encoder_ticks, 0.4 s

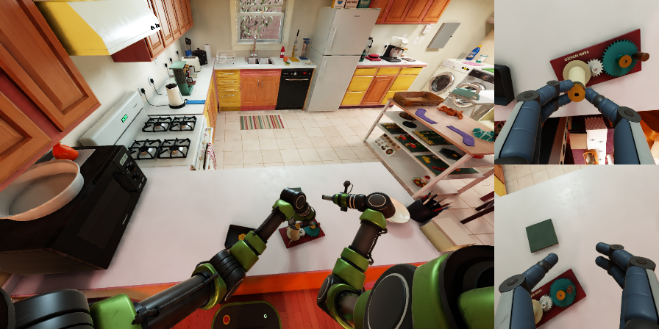R joints 42 8 106 54 -100 66, 545 -451 1103, 57 -12 -82, -24 -97 -2, 56, tips 0 -37 145, 12 37 147, -12 36 147. L joints -49 29 72 30 -77 127, 447 -262 1041, 1 1 -100, -19 -98 -1, 15, tips 0 19 145, 12 -13 145, -12 -14 145. Torso joints 800. Base. Camera 129 6 1808, 69 -5 -72, -6 -100 1
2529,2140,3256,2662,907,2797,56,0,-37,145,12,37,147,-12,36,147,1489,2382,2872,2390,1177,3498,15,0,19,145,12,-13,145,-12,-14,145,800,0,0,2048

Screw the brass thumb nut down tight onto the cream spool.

2529,2141,3255,2662,908,2798,56,0,-37,145,12,36,147,-12,36,147,1504,2535,2605,2477,872,2914,1,0,8,141,12,-7,143,-12,-8,143,800,0,0,2048
